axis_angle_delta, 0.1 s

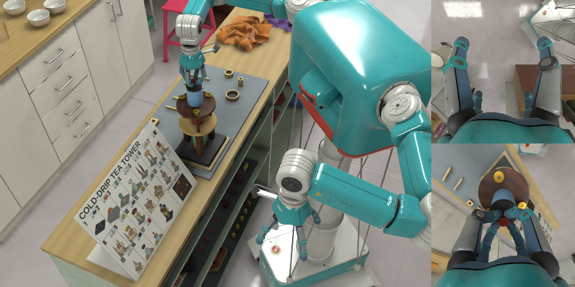R 423 -276 1150, 1 0 -100, 66 75 0, 11, tips 0 -11 122, 12 0 121, 0 14 122, -13 0 121. L 403 398 1213, 0 0 -100, 0 -100 0, 126, tips 0 73 123, 73 0 123, 0 -73 123, -73 0 123. Base. Camera 710 884 2118, -20 -65 -73, -94 34 -5

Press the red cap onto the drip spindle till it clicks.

right position: -0.1 0.0 -1.1; rotation: 0.04 1.00 -0.02 0.7; gripper: 0.1; thumb: 0.0 2.1 -1.4; index: -2.8 0.0 -2.1; middle: 0.0 -2.9 -2.1; ring: 2.8 0.0 -2.0
left position: 0.1 -0.1 0.0; rotation: 0.20 0.98 0.00 0.1
base: 0.0 0.0 0.0
